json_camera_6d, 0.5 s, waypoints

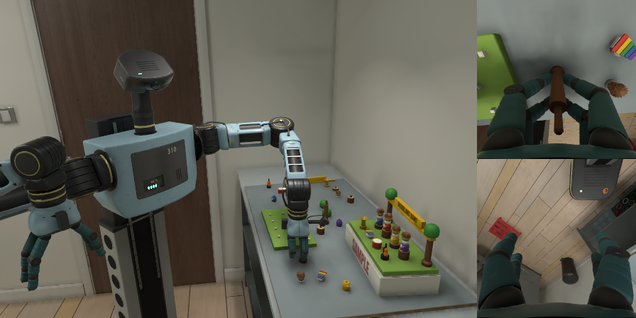R -349 207 659, 4 95 31, 65 -26 71, 112, tips 19 -66 131, 19 66 131, -19 66 131, -19 -66 131. L 186 301 1041, 5 95 31, -5 31 -95, 10, tips 19 14 130, 19 -12 131, -19 -6 128, -19 6 128. Base. Camera 652, -5 -95 -30
{"right": {"position": [-0.349, 0.207, 0.659], "rotation": [-0.758, -0.168, 0.631, 0.651, -0.260, 0.713], "gripper": 0.112, "thumb": [0.019, -0.066, 0.131], "index": [0.019, 0.066, 0.131], "middle": [-0.019, 0.066, 0.131], "ring": [-0.019, -0.066, 0.131]}, "left": {"position": [0.186, 0.301, 1.041], "rotation": [0.998, -0.029, -0.060, -0.048, 0.309, -0.950], "gripper": 0.010, "thumb": [0.019, 0.014, 0.130], "index": [0.019, -0.012, 0.131], "middle": [-0.019, -0.006, 0.128], "ring": [-0.019, 0.006, 0.128]}, "base": [0.000, 0.000, 0.000]}

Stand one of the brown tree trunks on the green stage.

{"right": {"position": [-0.349, 0.207, 0.660], "rotation": [-0.758, -0.167, 0.631, 0.651, -0.259, 0.713], "gripper": 0.112, "thumb": [0.019, -0.066, 0.131], "index": [0.019, 0.066, 0.131], "middle": [-0.019, 0.066, 0.131], "ring": [-0.019, -0.066, 0.131]}, "left": {"position": [0.200, 0.272, 1.061], "rotation": [0.946, -0.139, 0.293, 0.321, 0.279, -0.905], "gripper": 0.000, "thumb": [0.019, 0.000, 0.125], "index": [0.019, 0.010, 0.120], "middle": [-0.019, 0.007, 0.121], "ring": [-0.019, -0.008, 0.121]}, "base": [0.000, 0.000, -0.001]}
